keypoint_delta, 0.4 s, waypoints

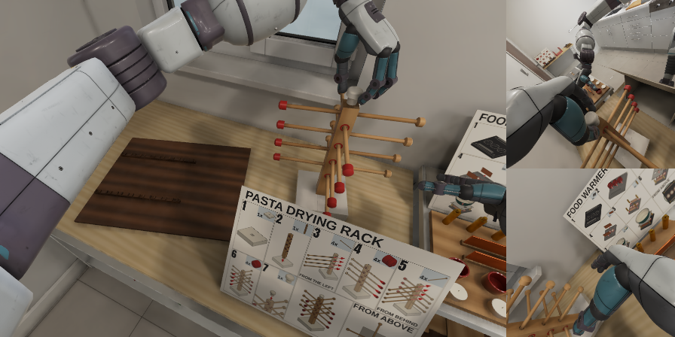R 425 449 359, -65 38 66, 75 46 48, 119, tips 22 -13 152, 30 130 154, 6 130 155. L 223 285 493, 0 100 -2, -73 2 68, 33, tips 22 -31 153, 34 -85 155, 9 -85 155. Base. Head 17 48. Camera 685, 0 74 67, 100 0 0

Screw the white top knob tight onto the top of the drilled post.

R500500500503502502497498498t500500500i500500500m500500500 L498500499495500481510500523t500500500i500501500m500501500 B500500500
